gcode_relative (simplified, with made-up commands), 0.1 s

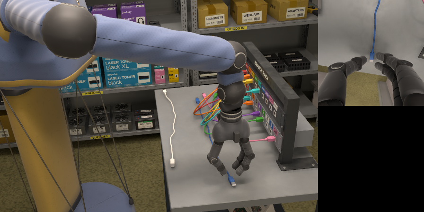R 813 -409 57, 2 -3 -100, 89 45 0, 22, tips 0 -23 177, 15 22 178, -15 22 178. Base. Camera 882 -1335 802, -26 83 -49, 96 25 -7

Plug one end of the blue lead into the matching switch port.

G91 G1 X-0.1 Y-0.8 Z-0.7 A0.1 B0.3 C-0.4 S22.6
